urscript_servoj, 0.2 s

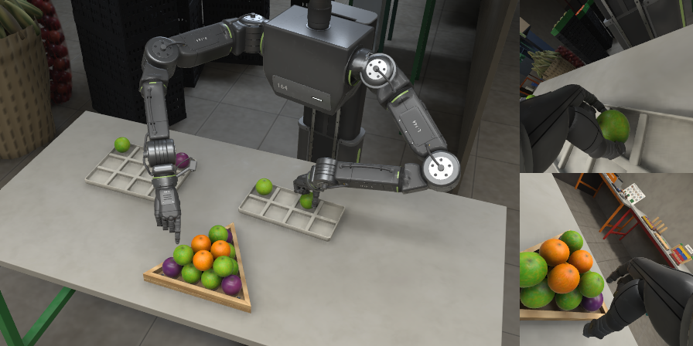R joints 95 25 -120 75 102 -27 0, 629 -63 135, 1 1 -100, 70 72 2, 47, tips 13 -1 105, 13 80 106, 5 36 61, -9 34 53, -18 33 48. L joints 42 58 -83 131 79 -57 -58, 236 111 40, 0 -1 -100, 51 86 0, 31, tips 13 -9 105, 12 -67 105, 5 -37 56, -8 -33 51, -18 -33 46. Torso joints 781. Base. Camera 1379 690 1191, -64 -42 -64, -56 83 1
servoj([1.6534, 0.4324, -2.0886, 1.3014, 1.7820, -0.4639, 0.0071]) # right
rq_move(107) # right
set_thumb([0.013, -0.001, 0.105]) # right
set_index([0.013, 0.080, 0.106]) # right
set_middle([0.005, 0.036, 0.061]) # right
set_ring([-0.009, 0.034, 0.053]) # right
set_little([-0.018, 0.033, 0.048]) # right
servoj([0.7268, 1.0182, -1.4551, 2.2823, 1.3784, -0.9903, -1.0120]) # left
rq_move(158) # left
set_thumb([0.013, -0.009, 0.105]) # left
set_index([0.012, -0.067, 0.105]) # left
set_middle([0.005, -0.037, 0.056]) # left
set_ring([-0.008, -0.033, 0.051]) # left
set_little([-0.018, -0.033, 0.046]) # left
set_torso([0.781])
set_base([0.000, 0.000, 0.0000])

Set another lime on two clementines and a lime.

servoj([1.6939, 0.6698, -2.1059, 1.5217, 1.7843, -0.4388, -0.1041]) # right
rq_move(106) # right
set_index([0.013, 0.081, 0.106]) # right
set_middle([0.005, 0.036, 0.062]) # right
set_ring([-0.009, 0.034, 0.054]) # right
set_little([-0.017, 0.033, 0.049]) # right
servoj([0.7880, 1.0236, -1.4104, 2.3166, 1.4409, -1.0392, -0.9522]) # left
rq_move(205) # left
set_thumb([0.014, -0.021, 0.104]) # left
set_index([0.014, -0.055, 0.103]) # left
set_middle([0.005, -0.037, 0.054]) # left
set_ring([-0.008, -0.034, 0.049]) # left
set_little([-0.017, -0.033, 0.045]) # left
set_torso([0.782])
set_base([0.000, 0.000, 0.0001])
